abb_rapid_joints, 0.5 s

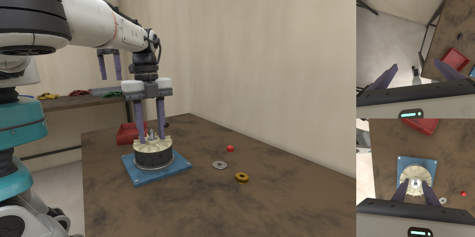R joints 64 99 -64 127 94 -88 -36, 298 -423 90, 0 0 -100, 91 -42 0, 48. L joints 125 16 -113 76 125 -87 53, 500 80 239, 0 0 -100, 0 -100 0, 128. Torso joints 349. Base. Camera -35 -801 292, 74 61 -29, 63 -78 -5
T_ROB_R: MoveAbsJ [64.3,99.3,-63.5,127.2,93.9,-88.3,-36.2], vmax, fine, tool0;
T_ROB_R: g_MoveTo 47.9;
T_ROB_L: MoveAbsJ [124.6,15.9,-113.2,76.1,125.1,-87.4,52.5], vmax, fine, tool0;
T_ROB_L: g_MoveTo 128.0;
Set_torso [349.5];
Set_base [0.0,0.0,0.0];

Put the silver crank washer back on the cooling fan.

T_ROB_R: MoveAbsJ [67.8,96.8,-55.8,120.1,98.5,-99.3,-43.3], vmax, fine, tool0;
T_ROB_R: g_MoveTo 53.9;
T_ROB_L: MoveAbsJ [124.6,15.7,-113.2,75.9,125.1,-87.4,52.5], vmax, fine, tool0;
Set_base [-0.1,0.0,0.0];
